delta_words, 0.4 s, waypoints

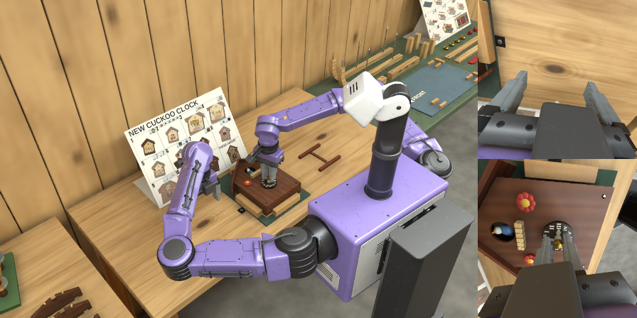R 53 1082 1193, 1 100 0, 83 -1 -56, 21. L -165 1064 1049, 0 100 0, -75 0 -66, 94. Base. Camera 2031, -3 64 77, 100 5 0

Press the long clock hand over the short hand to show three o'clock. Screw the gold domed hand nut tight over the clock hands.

R up 1 near 1 ccw 42 close 21 L near 1 tipnear 1 B500500500
